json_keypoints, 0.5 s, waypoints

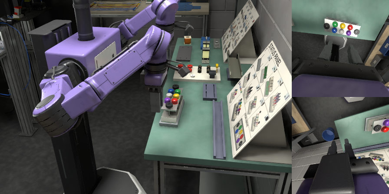R 421 -259 182, 0 0 -100, -6 100 0, 28. L 384 -16 222, 0 0 -100, 7 -100 0, 50. Camera 662 -1039 672, -29 82 -49, 95 31 -4
{"right": {"points": [421.6, -259.6, 302.2, 423.0, -283.3, 182.1, 420.0, -235.5, 182.2]}, "left": {"points": [383.5, -15.7, 341.6, 386.1, -50.6, 221.6, 381.5, 19.1, 221.6]}}

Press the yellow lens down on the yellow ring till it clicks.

{"done": true}
